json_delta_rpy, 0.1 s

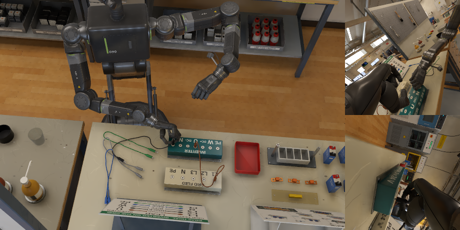R 498 229 72, 88 26 -40, -24 97 8, 1, tips 16 35 106, 19 56 107, 7 45 63, -10 43 56, -22 42 51. L 357 351 252, 24 -35 -90, -52 74 -43, 10, tips 17 -29 106, 17 -65 108, 6 -43 74, -10 -40 66, -21 -39 60. Base. Camera 1349 124 1716, -53 6 -85, 9 100 1

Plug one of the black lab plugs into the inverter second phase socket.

{"right": {"position": {"x": 0.0, "y": -0.7, "z": -2.5}, "grip": 0.00}}
